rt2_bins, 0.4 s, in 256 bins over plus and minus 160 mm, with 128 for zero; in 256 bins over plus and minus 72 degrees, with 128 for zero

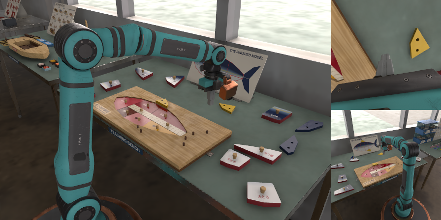R 652 -254 69, 0 0 -100, 92 -38 0, 0. Base. Camera -371 -709 663, 72 49 -49, 55 -83 -3

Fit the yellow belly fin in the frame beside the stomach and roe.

0 164 104 128 128 128 130 91 128 128 128
